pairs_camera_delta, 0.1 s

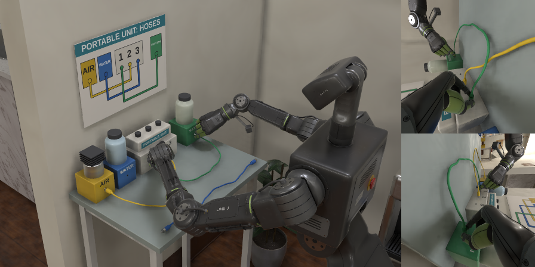R -9 5 2025, -60 36 71, -59 40 -70, 1, tips 16 35 124, 16 57 126, 7 45 62, -10 43 56, -22 42 51. L -171 109 1848, -59 33 74, -64 36 -67, 1, tips 15 -36 125, 17 -58 127, 7 -46 63, -10 -43 56, -22 -42 51. Base. Camera 1935, 1 -86 -51

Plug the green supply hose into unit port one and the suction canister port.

R: position x=-5 y=-4 z=+5 rotation rx=+0.1 ry=+0.1 rz=+0.4 grip=-1 thumb thumb_x=+1 thumb_y=+24 thumb_z=-10 index index_x=+5 index_y=-26 index_z=-12 middle middle_x=+0 middle_y=+0 middle_z=+0 ring ring_x=+0 ring_y=+0 ring_z=+0 little little_x=+1 little_y=-1 little_z=+1 | L: position x=-6 y=-3 z=+3 rotation rx=+0.2 ry=-0.1 rz=+0.2 grip=-1 thumb thumb_x=+2 thumb_y=-28 thumb_z=-11 index index_x=+4 index_y=+28 index_z=-13 middle middle_x=+0 middle_y=+0 middle_z=+0 ring ring_x=+0 ring_y=+0 ring_z=+0 little little_x=+0 little_y=+0 little_z=+0
